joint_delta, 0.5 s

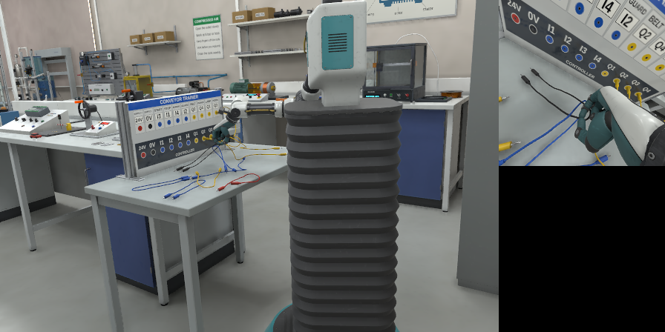R joints 7 38 83 23 -56 35, 477 -512 870, 7 11 -99, 84 -55 0, 0, tips 17 36 106, 20 50 108, 6 44 65, -10 41 57, -21 40 52. Torso joints 432. Base. Camera 107 1397 1256, 12 -96 -25, -99 -11 -6

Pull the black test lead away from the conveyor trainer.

R483623625657432462501t501505498i501494496m500501498r500502499l500501499 B500500500
